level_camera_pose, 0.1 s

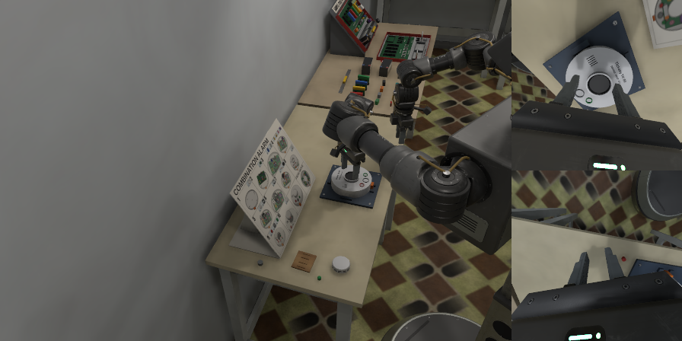R 473 1130 1460, 0 100 0, 4 0 -100, 30. L 249 1135 1287, 0 100 0, -42 0 91, 62. Base. Camera 1227, -6 65 76, 100 9 0
R618783615500600500504500400030 L562784572500600500458500591062 B500500500

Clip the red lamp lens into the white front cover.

R611787608 L559783568500600500431500572062
